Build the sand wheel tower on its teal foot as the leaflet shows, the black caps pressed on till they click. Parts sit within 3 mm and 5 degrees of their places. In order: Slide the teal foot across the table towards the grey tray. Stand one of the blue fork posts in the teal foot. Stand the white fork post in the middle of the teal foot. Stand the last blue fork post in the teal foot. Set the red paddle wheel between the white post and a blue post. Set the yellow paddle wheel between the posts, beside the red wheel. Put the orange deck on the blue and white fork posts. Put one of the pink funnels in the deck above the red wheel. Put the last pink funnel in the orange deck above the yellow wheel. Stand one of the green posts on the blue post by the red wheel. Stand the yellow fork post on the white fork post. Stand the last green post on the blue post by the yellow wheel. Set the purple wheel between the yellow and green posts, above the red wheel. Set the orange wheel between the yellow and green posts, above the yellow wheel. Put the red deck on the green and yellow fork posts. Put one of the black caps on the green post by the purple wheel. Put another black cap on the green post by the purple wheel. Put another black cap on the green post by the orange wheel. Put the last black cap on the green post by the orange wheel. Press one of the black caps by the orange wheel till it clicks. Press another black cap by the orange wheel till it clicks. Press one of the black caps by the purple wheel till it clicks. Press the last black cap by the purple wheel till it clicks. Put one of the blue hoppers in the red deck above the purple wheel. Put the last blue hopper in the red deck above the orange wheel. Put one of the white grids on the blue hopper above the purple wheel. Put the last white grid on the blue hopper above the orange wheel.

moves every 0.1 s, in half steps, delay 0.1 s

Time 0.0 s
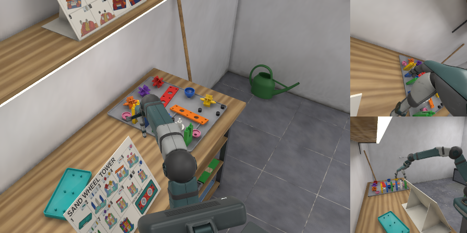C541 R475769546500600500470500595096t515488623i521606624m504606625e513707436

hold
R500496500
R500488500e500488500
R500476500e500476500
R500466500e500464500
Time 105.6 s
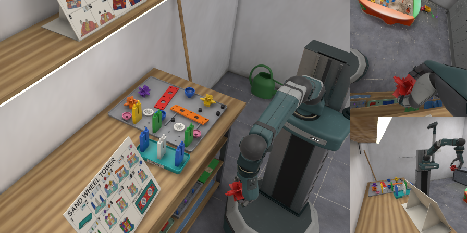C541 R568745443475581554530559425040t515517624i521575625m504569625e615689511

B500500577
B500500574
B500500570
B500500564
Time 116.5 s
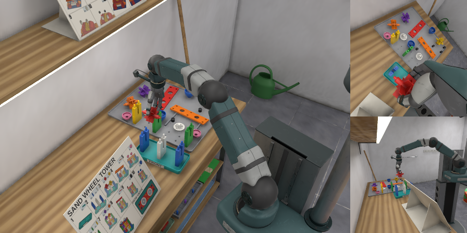C541 R485764560474579445536561571040t515517624i521575625m504569625e540685494

hold
hold
hold
hold
R500536500
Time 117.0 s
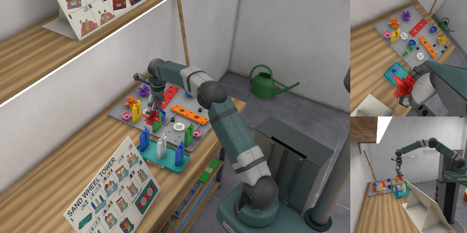C541 R484766560474579445536561571040t515517624i521575625m504569626e539685495

R500570500
R500572500
R500548500
R502524499
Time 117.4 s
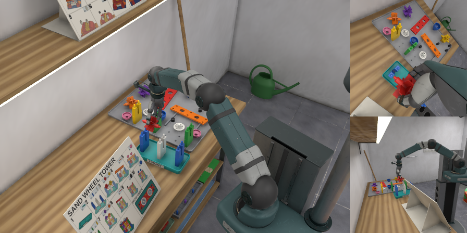C541 R484778560474579445536561571040t515517624i521575625m504569626e538689497

R502512499
hold
hold
hold
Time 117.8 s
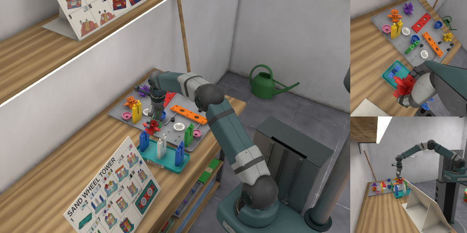C541 R485780560474579445536561571040t515517624i521575625m504569626e538690497

hold
R500514504
R503528510
R505542513
R506548510
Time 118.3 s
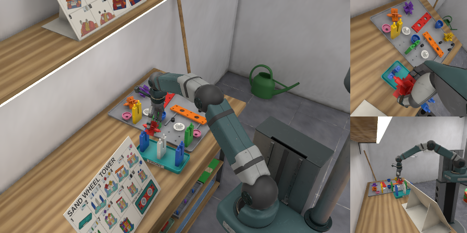C541 R485784561474579445536561571040t515517624i521575625m504569626e537693499

R503542505
R501528502
R500514500
R500508500
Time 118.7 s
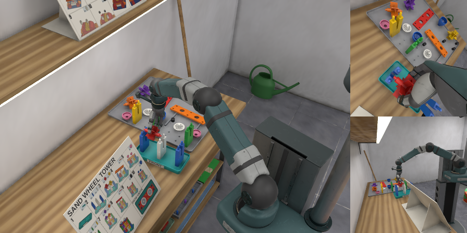C541 R486792562474579445536561571040t515517624i521575625m504569626e536696501

hold
hold
hold
R502500503500496500500
R501502506501492502500
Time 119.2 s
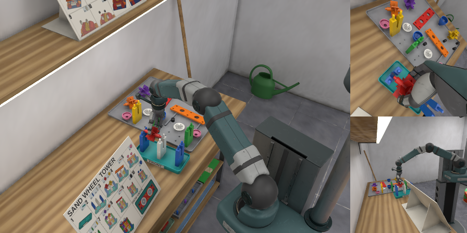C541 R485793562474579445536561571040t515517624i521575625m504569626e536697501

R501510506
R501516502500498500500
R502518499
R500514500
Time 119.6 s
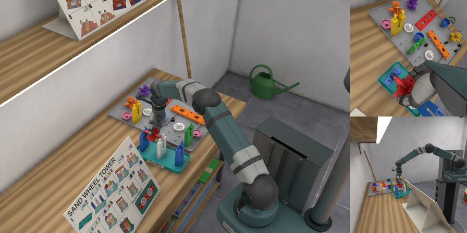C541 R486795563476580445533560572040t515517624i521575625m504569626e536698502

R502510499
R505504497
R504506495500506500500
R501510497500508500500
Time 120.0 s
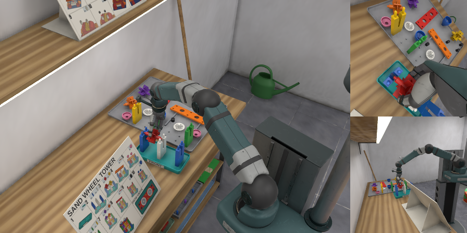C541 R486797563476580445533561572040t515517624i521575625m504569626e536699502

R499522498500506500500
R498532501
R498536501
R498536501
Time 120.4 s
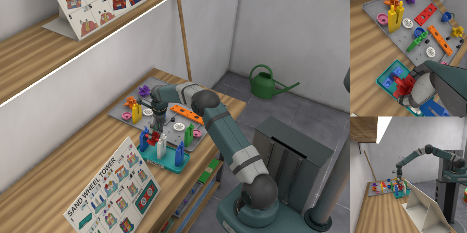C541 R486802563473580446536561571040t515517624i521575625m504569626e536701503

R500536500
R502530499
R502518499
R500506500
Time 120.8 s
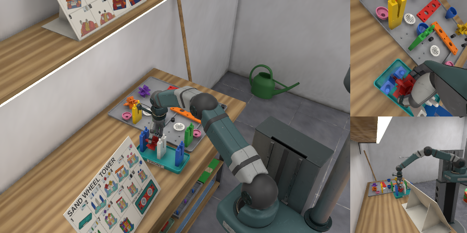C541 R486809563473580446536561571040t515517624i521575625m504569626e535705504

hold
hold
Rt501514498i499492499m500496499
Rt500505500i500497500m500499500
Rt500499500i500501500m500501500
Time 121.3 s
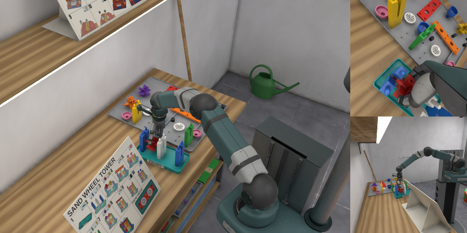C541 R486810563473580446536561571041t515517624i521576625m504569626e534706505

Rt500497500i500503500m500503500
Rt500496500i500505500m500505500
Rt500484499i500517500m500522499
Rt500486500i500517501m500518500
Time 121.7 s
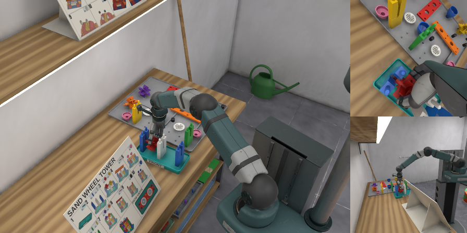C541 R486810563473580446536561571055t515510625i521583625m504578626e534706505

Rt501492499i500508500m500513499
Rt501499500
Ri500497500
R501496502
R505484509
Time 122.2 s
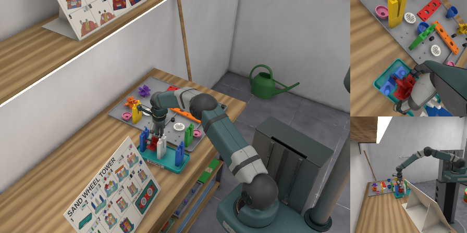C541 R486810563473580446536561571074t515502624i521591625m504591625e534706505

R508466514
R504450511
R500438504
R499438498503496501500
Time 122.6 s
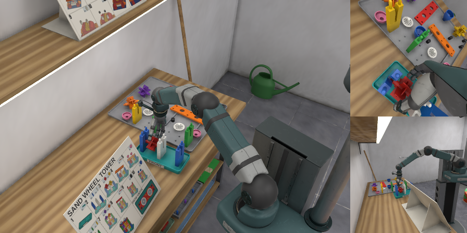C541 R487802565473580446536561571074t515502624i521591625m504591625e536701504

R497442495504492502500
R492452491508482505500
R489462486510474505500
R488464484513470506500
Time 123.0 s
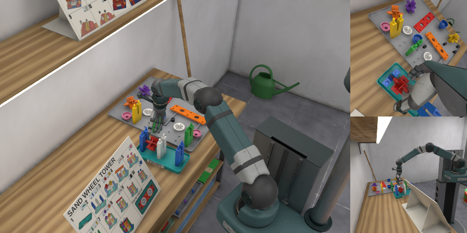C541 R486791564475581447530559575074t515502624i521591625m504591625e537695501

R488462484516468507500
R487462482516468507500
R486462480515468505500
R487462482516468504500
